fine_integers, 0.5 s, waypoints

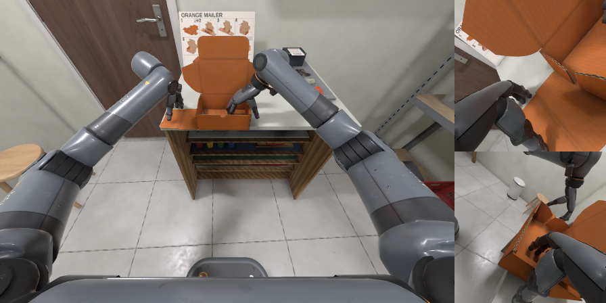R 654 -70 826, 4 -13 -99, 9 99 -13, 90, tips 17 -7 124, 28 100 125, 6 100 125, -17 100 121. L 695 228 823, -11 14 -98, -98 16 13, 92, tips 17 7 124, 29 -102 124, 6 -100 125, -17 -100 121. Base. Head 0 50. Camera 127 0 1227, 64 0 -77, 0 -100 0
65447,-7029,82586,1404,30838,-1984,8969,1674,-654,12374,2841,9952,12459,560,9979,12479,-1737,10023,12124,69547,22760,82270,-20188,23852,2805,9168,1685,686,12367,2871,-10245,12416,560,-10019,12455,-1737,-10007,12074,0,0,0,-14,8721

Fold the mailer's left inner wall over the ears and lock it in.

65262,-7027,82713,1404,30841,-1987,8970,1689,-641,12380,2865,9972,12454,560,9949,12478,-1704,10049,12119,69195,22898,81940,-20200,23921,2953,8861,1696,680,12370,2757,-9602,12574,560,-10056,12444,-1744,-9989,12077,-6,1,1,-34,8726
